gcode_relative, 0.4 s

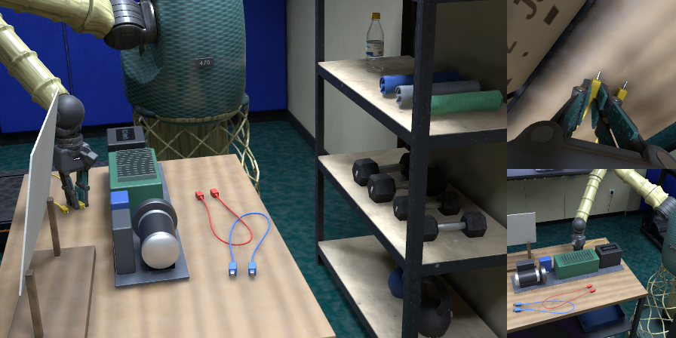R 579 -440 818, 0 0 -100, 37 -93 0, 12. Base. Camera 2350 -498 1530, -90 27 -35, 30 95 -3

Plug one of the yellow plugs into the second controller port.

G91 G1 X2.8 Y1.8 Z44.4 A-0.2 B-0.1 C22.5 S9.7
